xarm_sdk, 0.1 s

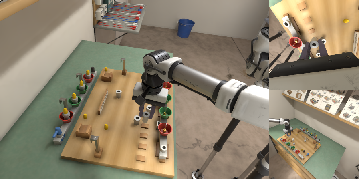R 619 135 132, 1 0 -100, 99 -11 1, 26. Base. Camera 638 628 652, 5 -77 -64, -99 -14 9
arm.set_servo_cartesian([619.3, 134.7, 131.8, 179.5, -0.2, 83.5])
arm.set_gripper_position(204)
base.move(0.0, 0.0, 0.0)

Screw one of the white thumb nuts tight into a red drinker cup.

arm.set_servo_cartesian([571.4, 138.6, 149.4, 180.0, -0.1, 99.6])
arm.set_gripper_position(140)
